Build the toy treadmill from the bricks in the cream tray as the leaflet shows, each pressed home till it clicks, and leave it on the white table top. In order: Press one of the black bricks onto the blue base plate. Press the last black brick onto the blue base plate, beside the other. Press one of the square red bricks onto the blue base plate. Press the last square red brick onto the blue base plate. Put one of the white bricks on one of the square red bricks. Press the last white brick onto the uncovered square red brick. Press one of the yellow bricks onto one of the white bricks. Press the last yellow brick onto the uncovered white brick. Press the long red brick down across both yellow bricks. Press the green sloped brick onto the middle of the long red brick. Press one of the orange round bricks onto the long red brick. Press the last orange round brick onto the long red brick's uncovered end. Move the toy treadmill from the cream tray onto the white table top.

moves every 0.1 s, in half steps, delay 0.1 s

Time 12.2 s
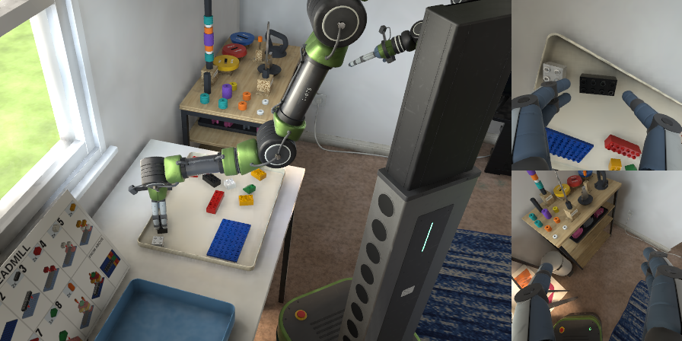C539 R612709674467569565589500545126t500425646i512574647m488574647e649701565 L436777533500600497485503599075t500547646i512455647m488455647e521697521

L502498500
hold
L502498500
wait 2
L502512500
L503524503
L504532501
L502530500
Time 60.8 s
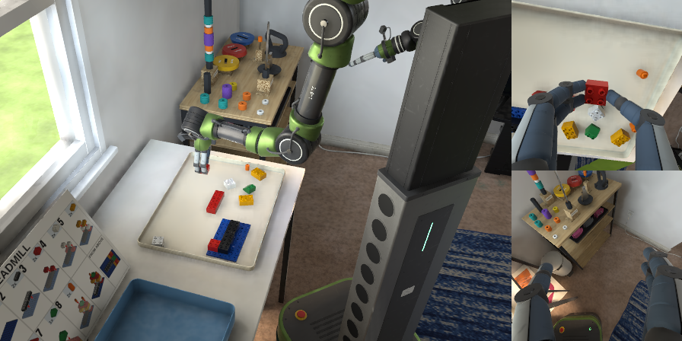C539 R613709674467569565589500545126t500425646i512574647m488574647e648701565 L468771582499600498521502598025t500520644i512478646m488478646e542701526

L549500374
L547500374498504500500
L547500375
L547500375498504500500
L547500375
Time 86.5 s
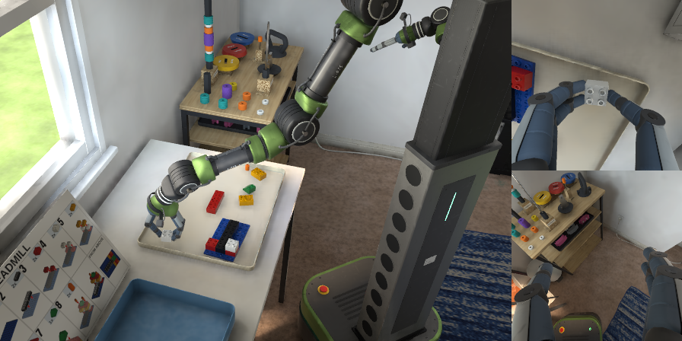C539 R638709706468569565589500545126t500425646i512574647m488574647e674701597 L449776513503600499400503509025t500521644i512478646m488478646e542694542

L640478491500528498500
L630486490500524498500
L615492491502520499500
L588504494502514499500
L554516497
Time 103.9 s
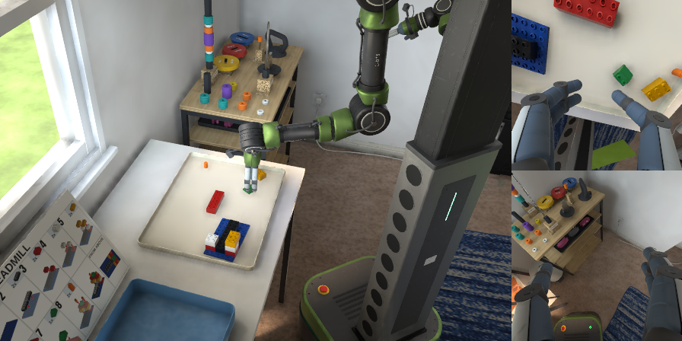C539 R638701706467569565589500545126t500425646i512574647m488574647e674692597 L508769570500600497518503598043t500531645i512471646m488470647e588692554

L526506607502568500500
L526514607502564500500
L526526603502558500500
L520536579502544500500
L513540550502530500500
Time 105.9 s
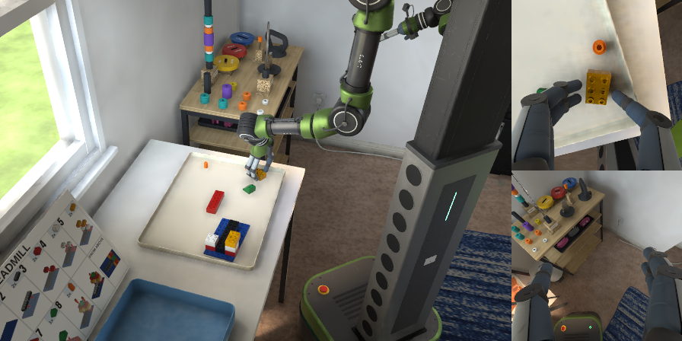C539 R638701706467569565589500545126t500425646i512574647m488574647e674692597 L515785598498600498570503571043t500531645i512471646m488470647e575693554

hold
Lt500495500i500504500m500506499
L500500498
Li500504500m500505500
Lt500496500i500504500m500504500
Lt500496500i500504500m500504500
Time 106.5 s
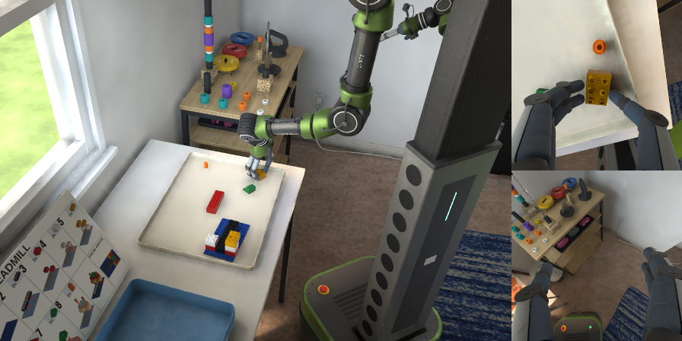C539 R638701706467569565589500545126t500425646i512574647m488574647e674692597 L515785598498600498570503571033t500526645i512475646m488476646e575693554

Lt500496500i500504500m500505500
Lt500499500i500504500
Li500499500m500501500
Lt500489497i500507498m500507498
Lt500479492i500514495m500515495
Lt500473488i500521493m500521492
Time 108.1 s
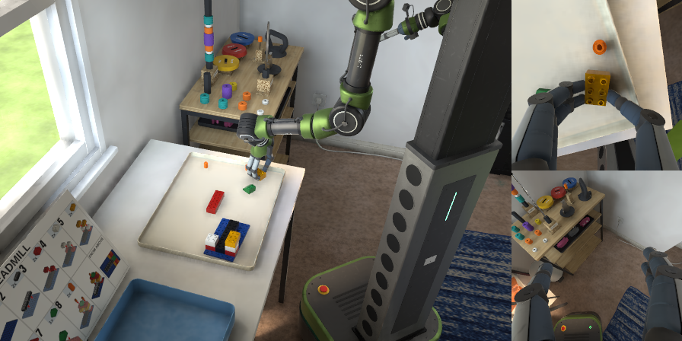C539 R638701706467569565589500545126t500425646i512574647m488574647e674692597 L515784598498600498570503571025t500521644i512478646m488478647e576693554

L480454446506514510500
L466460411505524514500
L456468391502532517500
L453476382498540518500
L453482382494544517500
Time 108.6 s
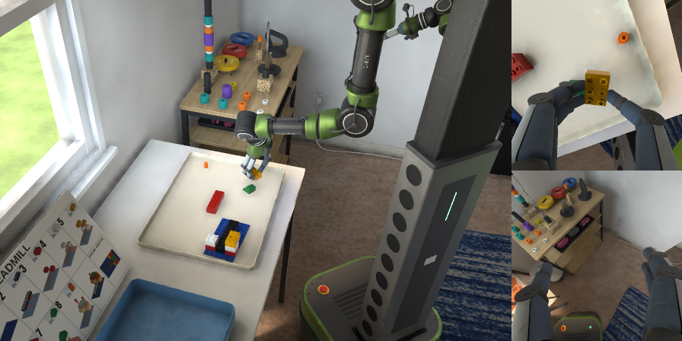C539 R639701706467569565589500545126t500425646i512574647m488574647e674692597 L508775583489599502580507560025t500521644i512478646m488478647e580692553

L454486386491544512500
L455486390487544509500
L456486393484546506500
L456486395485546504500
L456486395484546500500
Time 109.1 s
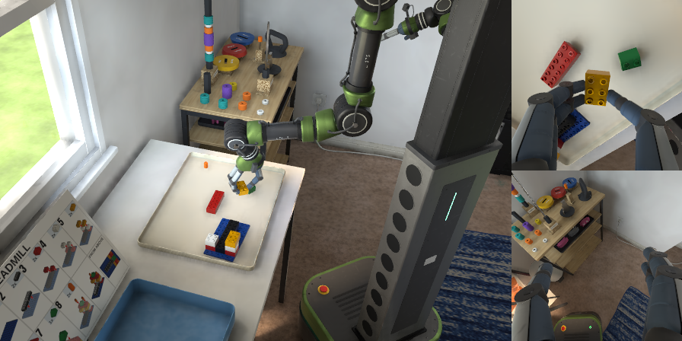C539 R638701706467569565589500545126t500425646i512574647m488574647e674692597 L498772559481598501594518529025t500521644i512478646m488478647e574693554

L454486394484546496500
L452486392485546492500
L451486389488546489500
L450486385491544486500
L447484380494544482500
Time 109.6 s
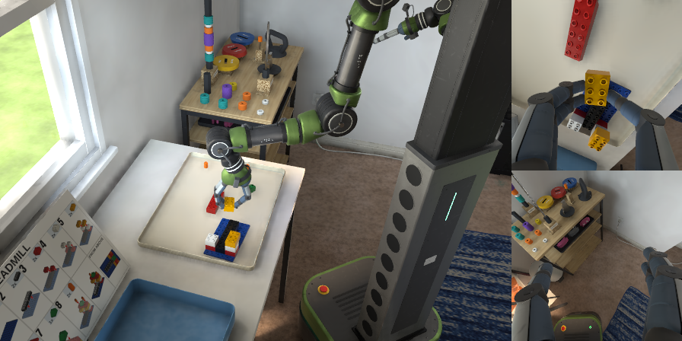C539 R638701706467569565589500545126t500425646i512574647m488574647e674692597 L488770536485599498599515494025t500521644i512478646m488478647e559691551

L450488383496538483500
L456494395500532484500
L466504420501522488500
L477514449502514492500
L492518475
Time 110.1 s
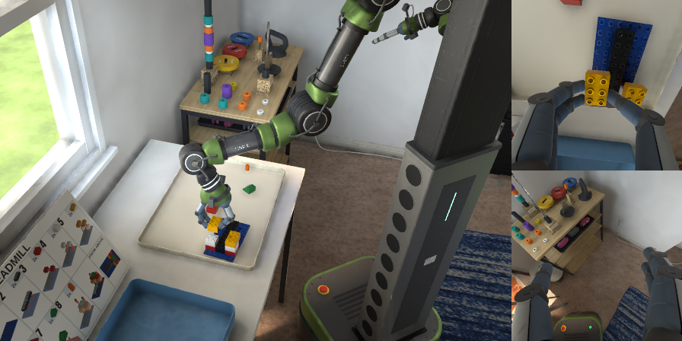C539 R638701705467569565589500545126t500425646i512574647m488574647e674692597 L478769514497600500595503470025t500521644i512478646m488478647e540685543

L500512492499502498500
hold
hold
hold
Lt500477490m500523490
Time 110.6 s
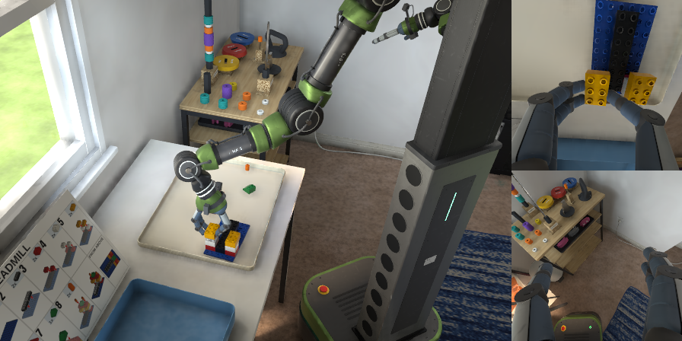C539 R638701706467569565589500545126t500425646i512574647m488574647e674692597 L477771512498600500595502469025t500521644i512478646m488478647e538684542

L502500499501500502500
L505502497502502507500
L507504498502502509500
L507506498
L504506499
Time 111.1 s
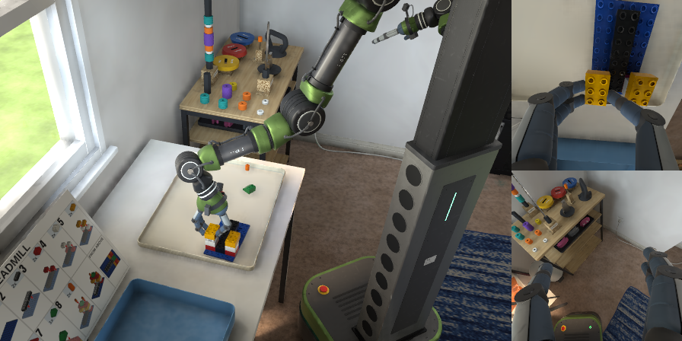C539 R638701706467569565589500545126t500425646i512574647m488574647e674692597 L477772512495600501595505468025t500521644i512478646m488479646e541685543

L504506499
L502508499
L502510499
L502512500
L502518500
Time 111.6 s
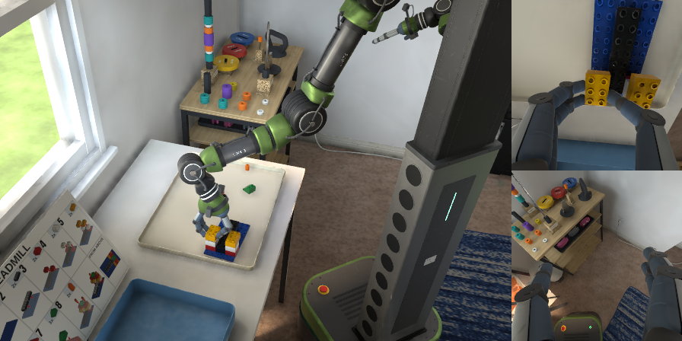C539 R638701706467569565589500545126t500425646i512574647m488574647e674692597 L478773512494600501595506468025t500521644i512479646m488479646e540685543

L502522500
L502522499
L502524499
Lt500475489i500520493m500521493
L502516500
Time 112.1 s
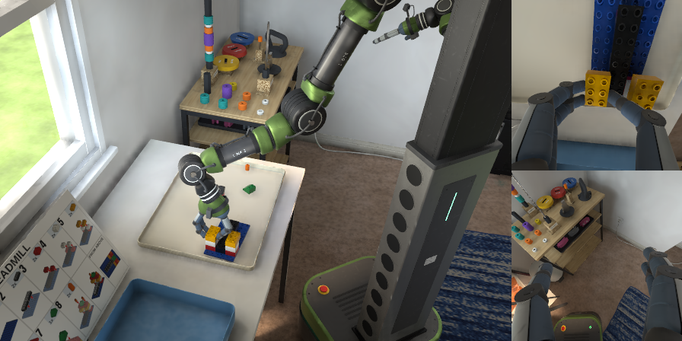C539 R639701706467569565589500545126t500425646i512574647m488574647e674692597 L478774512494600501595506468025t500521644i512479645m488479645e539684542

L502508500
L502504500
L502504500
hold
hold
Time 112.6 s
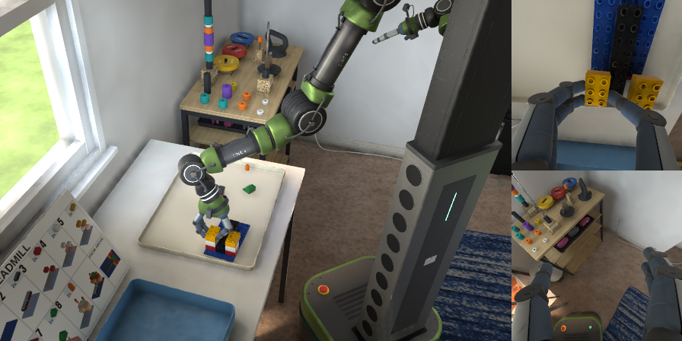C539 R638701706467569565589500545126t500425646i512574647m488574647e674692597 L478774512494600501595506468025t500521644i512479646m488479646e540685543

Lt500481493i500515495m500516495
Lt500493498i500505499m500506499
Lt500501500i500499500m500499500
Lt500502500i500498500m500498500
Lt500503500i500497500m500497500
hold
L502498499
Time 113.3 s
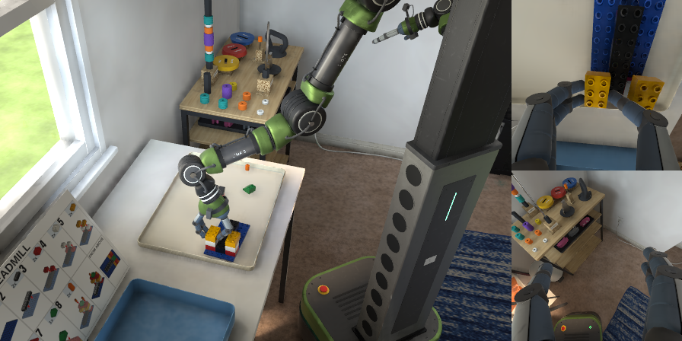C539 R638701706467569565589500545126t500425646i512574647m488574647e674692597 L478775512494600501595506468031t500524644i512476646m488476646e540685542

hold
L502494499500500502500t500501500i500499500m500498500
L502480499499500504500t500502501i500498500
L503464503498500510500t500503501m500498500
L504450528493500519500
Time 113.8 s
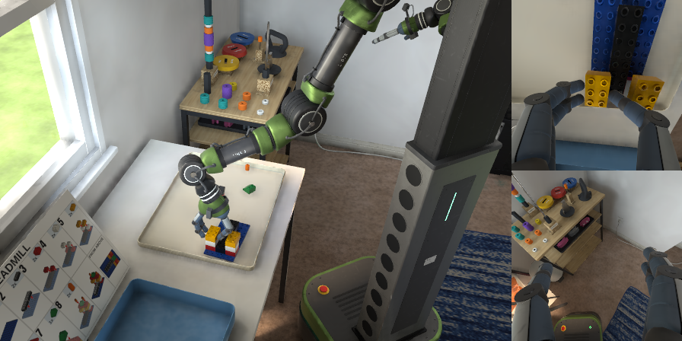C539 R638701706467569565589500545126t500425646i512574647m488574647e674692597 L478773512493600501594507468035t500526644i512474646m488474646e542686543

L505444557491500529500t500502501
L505454590492498533500
L505470614496496532500m500499500
L502486626503496523500
L500496630507496512500
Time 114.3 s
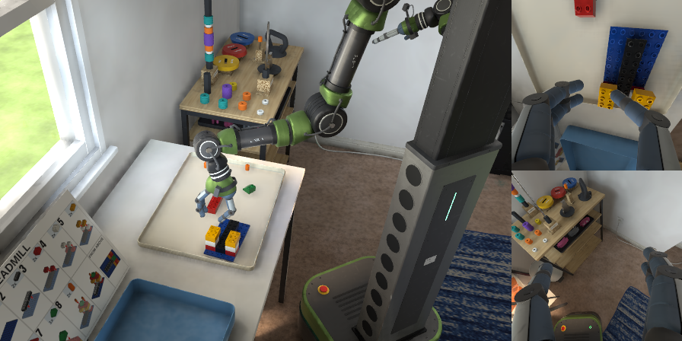C539 R638701706468569565589500545126t500425646i512574647m488574647e674692597 L478764528473596495592524469039t500529645i512473646m488473646e561692552

L496504629511496497500
L496514627512496482500
L496536612509496471500
L494556593507498463500
L496566561505498464500
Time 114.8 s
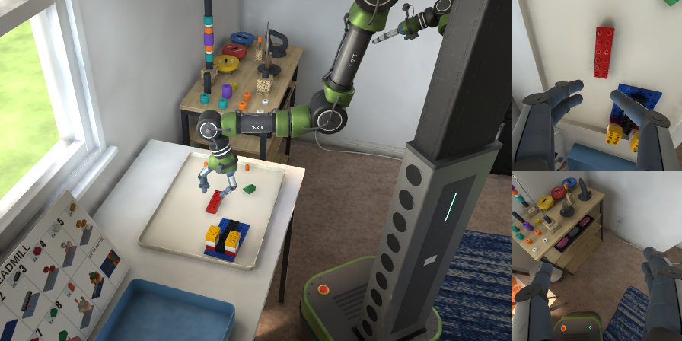C539 R638701706467569565589500545126t500425646i512574647m488574647e674692597 L477768555481598500594519473039t500529645i512473646m488472646e553690556

L497558530503498470500
L500538508500500482500
L502516500500500492500
hold
hold
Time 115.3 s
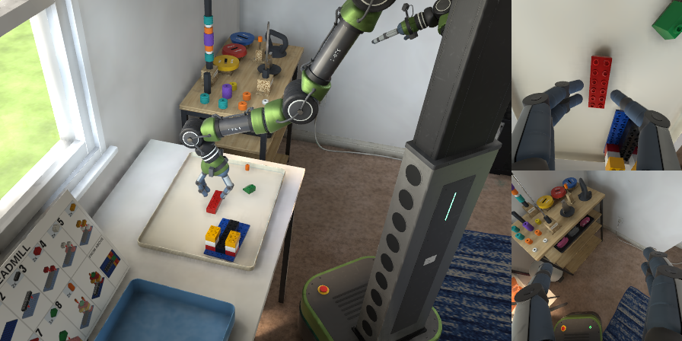C539 R638701706467569565589500545126t500425646i512574647m488574647e674692597 L476777561498600500596502474039t500529645i512473646m488472646e539685558

hold
L504512501t500502500i500497500m500498500
L506524501
L506530499
L502528499
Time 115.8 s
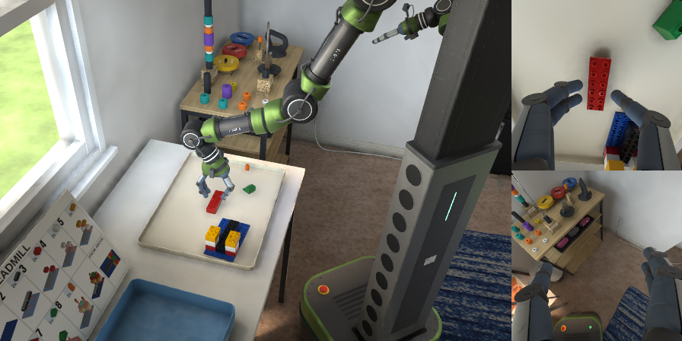C539 R638701706467569565589500545126t500425646i512574647m488574647e674692597 L477780561498600501596502474042t500530645i512471646m488471646e538685558

L502524499
L502518499
L502510499
hold
hold
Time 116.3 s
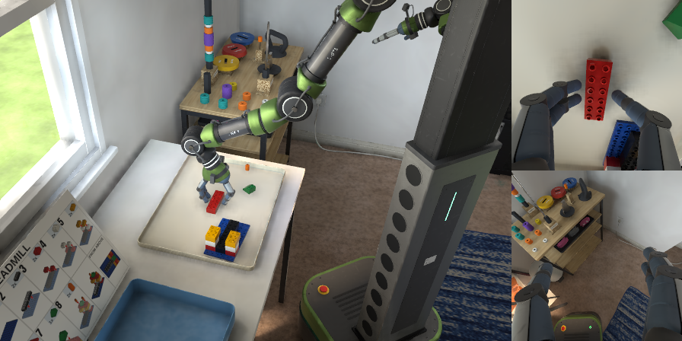C539 R638701706467569565589500545126t500425646i512574647m488574647e674692597 L477785561498600501596503474043t500531645i512470646m488470646e535684558

hold
Lt500495500i500504500m500505500
hold
L502500500t500495500
Lt500495500i500504500m500504500
Lt500495500i500504500m500504500
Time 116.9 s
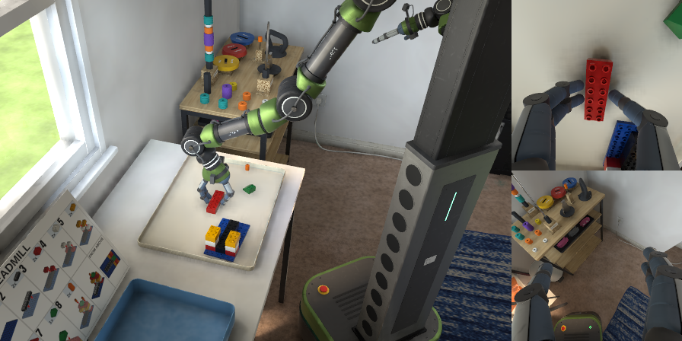C539 R638701706467569565589500545126t500425646i512574647m488574647e674692597 L477785561497600501596503474033t500525645i512474646m488475646e535684558

Lt500495500m500504500
L502498499t500499500i500504500m500499500
Lt500499500i500499501m500501500
Lt500489496i500507498m500508498
Lt500479491i500515495m500517495
Lt500473487i500521492m500522492
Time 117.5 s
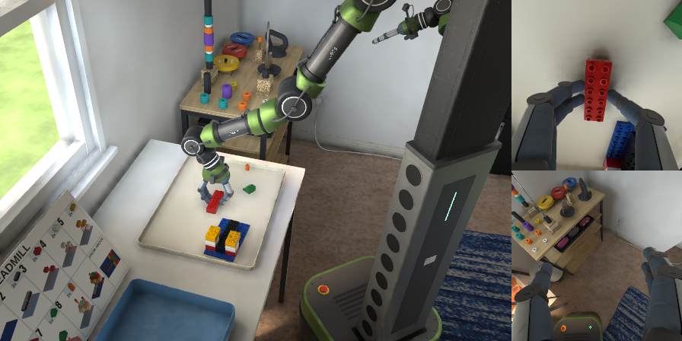C539 R638701706467569565589500545126t500425646i512574647m488574647e674692597 L477785561497600501596503474027t500521645i512477646m488477646e535684558

Lm500522492
Lt500476489i500521492
Lm500523491
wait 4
L502488499
L502472499
L504454491500508500500
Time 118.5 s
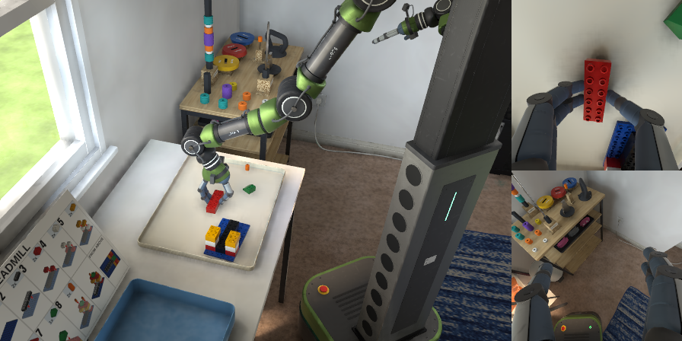C539 R638701706467569565589500545126t500425646i512574647m488574647e674692597 L477784561497600501596503474025t500519644i512477646m488477646e536684558

L506442475500524500500
L509442453500542500500
L512450433500558500500
L514462423500566500500
L514470423498570500500
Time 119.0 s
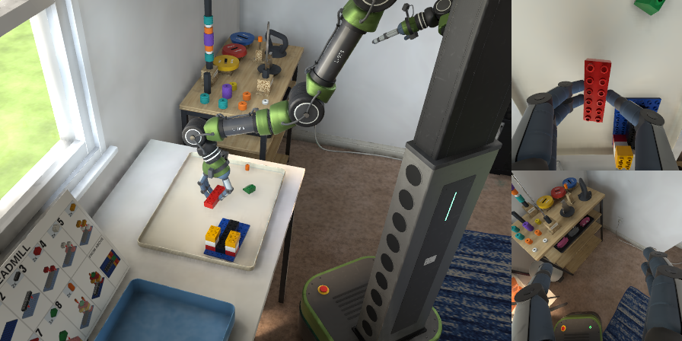C539 R638701706467569565589500545126t500425646i512574647m488574647e674692597 L478773553498600502586503449025t500519644i512477646m488477646e547688556

L514476425498572500500
L513480429498572500500
L513482429498572500500
L513482431498572500500
L515482430498572500500
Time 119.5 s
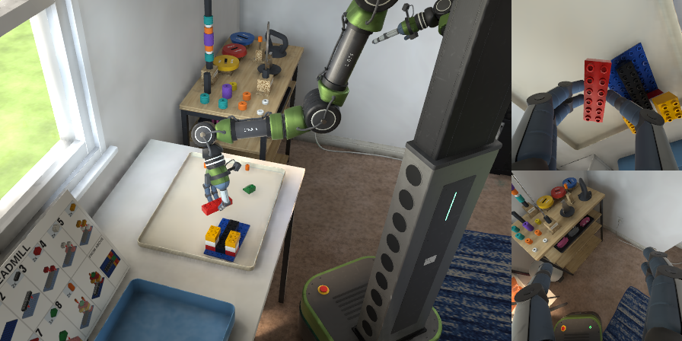C539 R638701706467569565589500545126t500425646i512574647m488574647e674692597 L481768537499600503548503412025t500519644i512477646m488477646e557691554

L515480428498572500500
L514480423500572500500t500477490i500522492
L515480419500572500500
L516484417500566502500
L515488419500558502500
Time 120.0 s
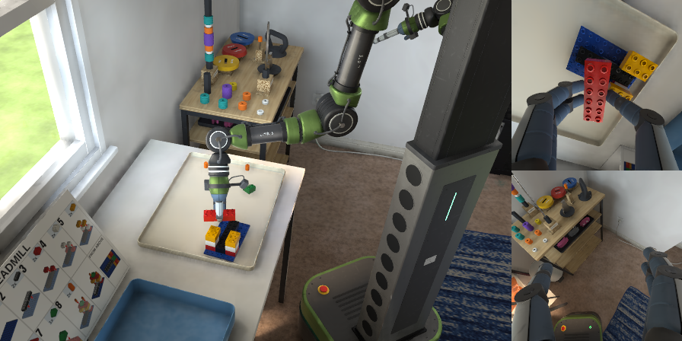C539 R638701706467569565589500545126t500425646i512574647m488574647e674692597 L483764520501600503495503400025t500520644i512477646m488477646e568692553

L512498433500544502500
L509512455500528500500
L506516477498514500500
hold
hold
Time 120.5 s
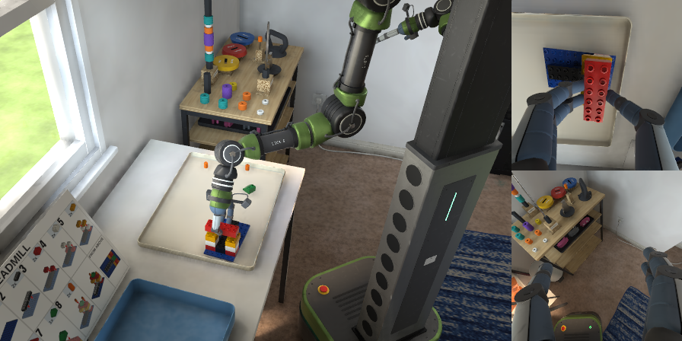C539 R638701706467569565589500545126t500425646i512574647m488574647e674692597 L485765509502600503469503405025t500520644i512477646m488477646e570692552

L502500500
L502500500
hold
L500502498504500501500
L501504496506502501500
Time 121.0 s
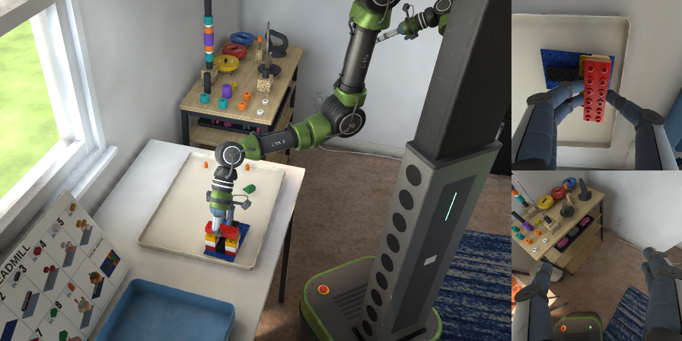C539 R638701706467569565589500545126t500425646i512574647m488574647e674692597 L485766509502600503469503405025t500520644i512477646m488477646e570692552

L501508494508502500500
L501510496
L501510496
L502508499502500500500
L502508499t500478491i500522491m500523491
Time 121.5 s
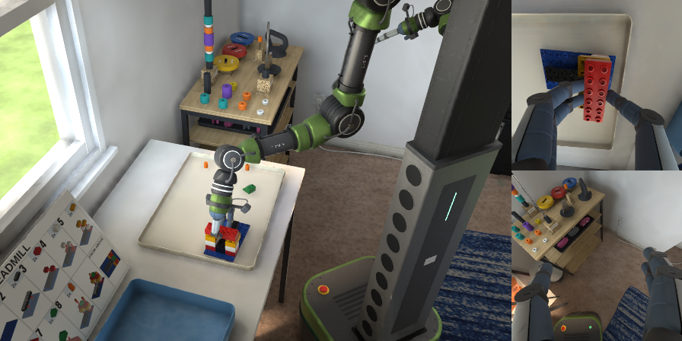C539 R638701706467569565589500545126t500425646i512574647m488574647e674692597 L485768509502600507468507405025t500520644i512477646m488477646e568692552

L502510500
L502514500
L502520500
L502524499
L502528500
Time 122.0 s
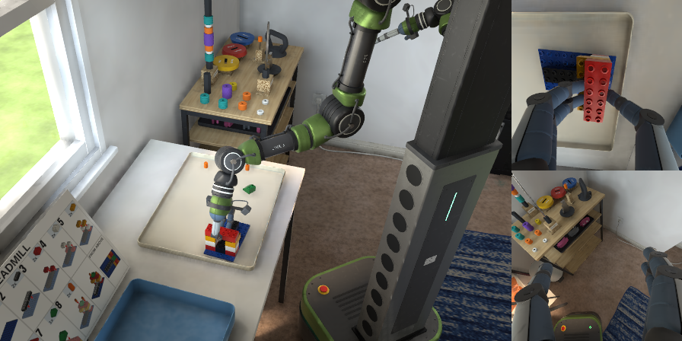C539 R639701706467569565589500545126t500425646i512574647m488574647e674692597 L485769509501600507468507405025t500520644i512477645m488478646e568692552

L502526499
L502524500t500475489i500520494m500521493
L502518500
L502508500
L502504500
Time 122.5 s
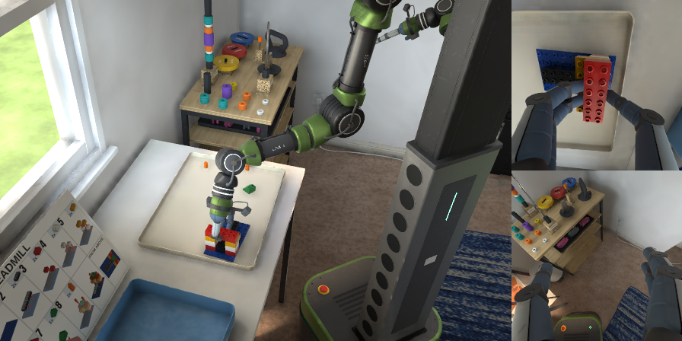C539 R639701706467569565589500545126t500425646i512574647m488574647e674692597 L485770509501600507468507405025t500519644i512477645m488477646e568692552

hold
hold
hold
hold
Lt500487495i500511497m500511497
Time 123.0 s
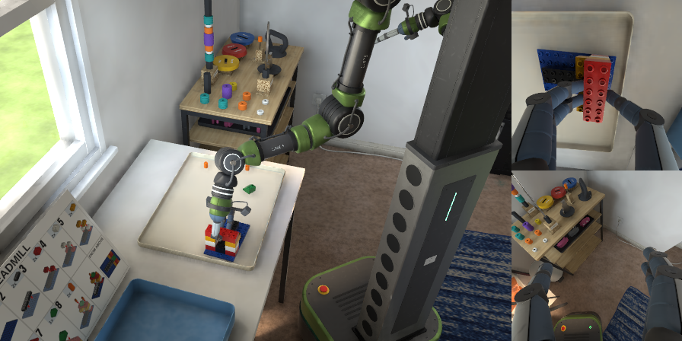C539 R639701706467569565589500545126t500425646i512574647m488574647e674692597 L485770509501600507468507405025t500519644i512477646m488477646e568692552

Lt500499500i500501500m500501500
Lt500501500i500499500m500499500
Lt500503500i500497500m500497500
Lt500503500i500497500m500497500
hold
Li500499500m500499500
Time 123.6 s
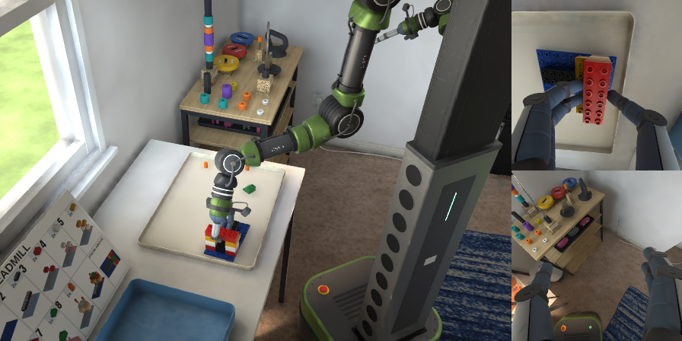C539 R638701706467569565589500545126t500425646i512574647m488574647e674692597 L485770509502600507468507405033t500523644i512473646m488473646e568692552

Lt500503500
L502484499t500504501
L504460501t500504501
L518448509496500501500t500503501m500499500
L546456523491500502500i500500501
L558478531489500502500
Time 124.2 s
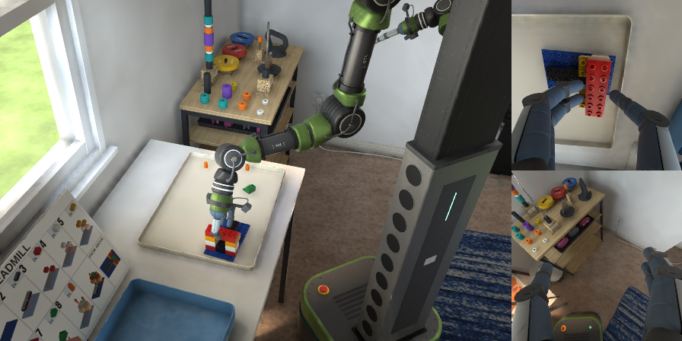C539 R638701706467569565589500545126t500425646i512574647m488574647e674692597 L487764510501600506468506405038t500528645i512473646m488473646e573693554

L554502525491500502500
L533518516
L515528506498500501500
L504530501
L500528498
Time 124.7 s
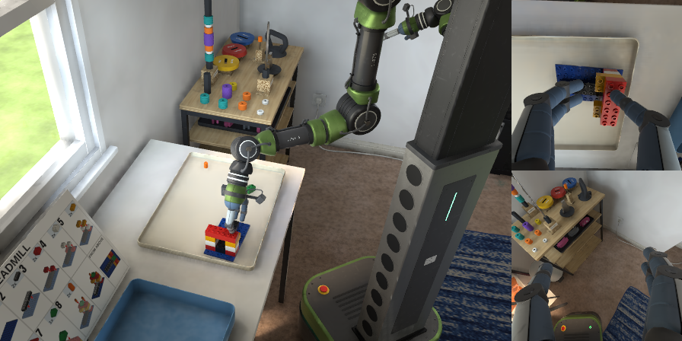C539 R639701706467569565589500545126t500425646i512574647m488574647e674692597 L495766514500600500468500405038t500528645i512473647m488472646e581692556

L502526500t500502501
Lt500504502
L501518502
L501506502t500505503
L501494502t500506503
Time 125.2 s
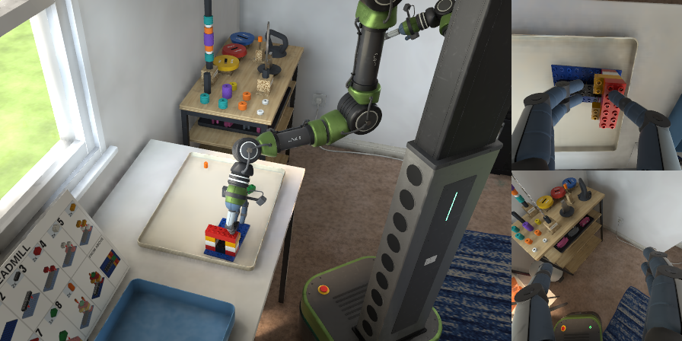C539 R639701706467569565589500545126t500425646i512574647m488574647e674692597 L495766514498600498468498405037t500526644i512473647m488472646e581692556

L500482500
L489472502
L474464506
L451472515t500499500
L431492522t500498499
